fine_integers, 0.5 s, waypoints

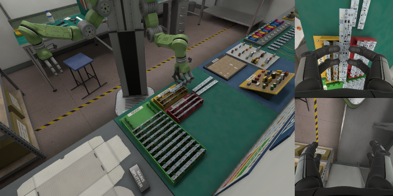R 277 -475 153, 0 0 -100, 67 74 0, 126, tips 18 -74 147, 18 74 147, -18 74 147, -18 -74 147. L 433 354 80, 21 15 -97, 75 61 26, 18, tips 18 18 130, 18 -16 130, -18 -17 130, -18 17 130. Base. Camera 1126 112 736, -67 1 -74, 6 100 -4
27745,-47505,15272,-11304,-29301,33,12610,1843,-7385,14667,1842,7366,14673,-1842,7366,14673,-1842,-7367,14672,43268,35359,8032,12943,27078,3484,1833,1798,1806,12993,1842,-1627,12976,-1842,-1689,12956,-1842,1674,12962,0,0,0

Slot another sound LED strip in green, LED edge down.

27737,-47517,15268,-11309,-29314,8,12610,1843,-7381,14669,1842,7362,14675,-1842,7362,14675,-1842,-7362,14675,55911,20914,8055,12324,24622,7652,338,1800,1644,12911,1842,-1375,12890,-1842,-1273,12771,-1842,1254,12781,6,8,0
